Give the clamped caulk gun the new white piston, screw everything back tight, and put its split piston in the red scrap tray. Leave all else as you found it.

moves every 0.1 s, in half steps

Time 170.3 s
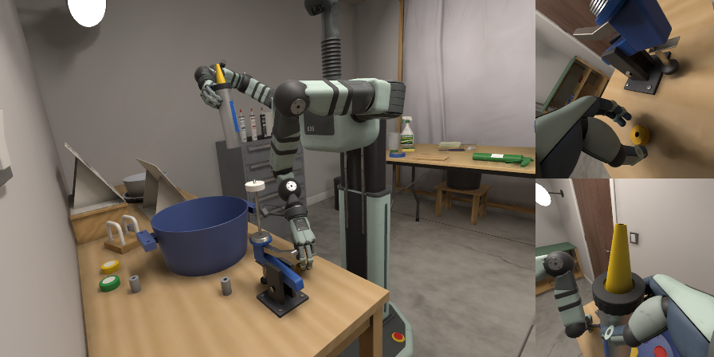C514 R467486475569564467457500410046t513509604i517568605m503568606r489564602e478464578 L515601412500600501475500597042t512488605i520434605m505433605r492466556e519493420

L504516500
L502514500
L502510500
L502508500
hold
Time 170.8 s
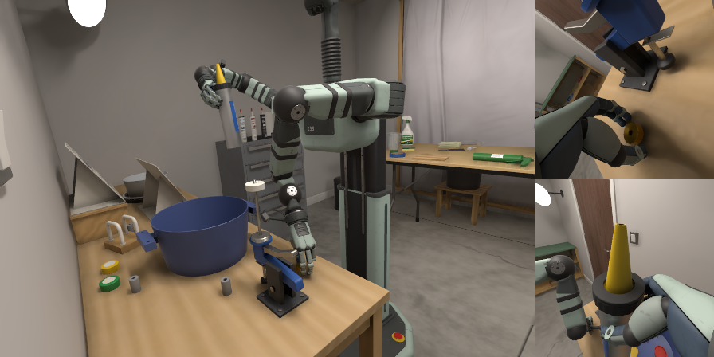C514 R467486475569564467457500410046t513509604i517568605m503568606r489564602e478464578 L515604412500600501475499597042t512488605i520434605m505433605r492466556e519496421

L504502500
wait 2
Lt500497500i500501500m500501500
L502498500t500494500i500505500m500505500
Lt500494500
Lt500495500i500505500m500505500
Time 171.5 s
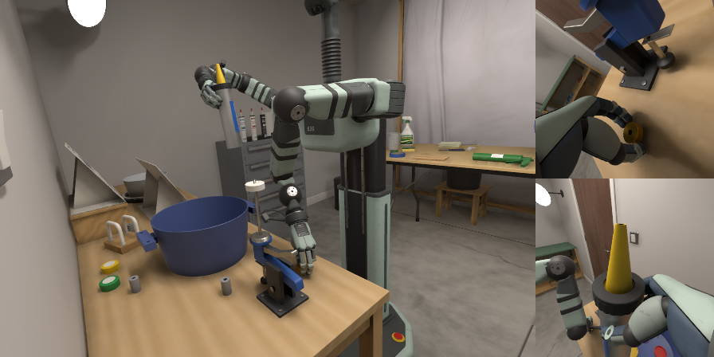C514 R467486475569564467457500410046t513509604i517568605m503568606r489564602e478464578 L516604412500600501475499597034t513483605i520437605m505437605r492466556e519496421

Lt500496500i500505500m500505500
Lt500496500i500505500m500505500
L502500500t500495500i500505500m500505500
Lt500495500i500505500m500505500
Lt500500499i500501500m500505500
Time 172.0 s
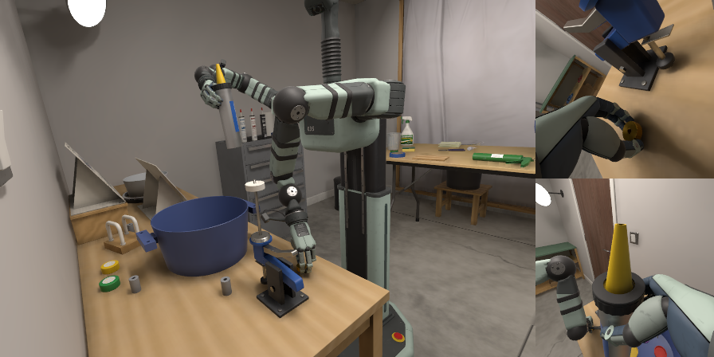C514 R467486475569564467457500410046t513509604i517568605m503568606r489564602e478464578 L515604412500600501475500597022t512479605i520443606m505444605r492466556e519496421

Lm500505500
Lt500496499i499503499m500501499
Lt501486497i499507498m500503498r500500498
Lt502481496i499509498m500505498
L502498500t502483496m500506498r500500497
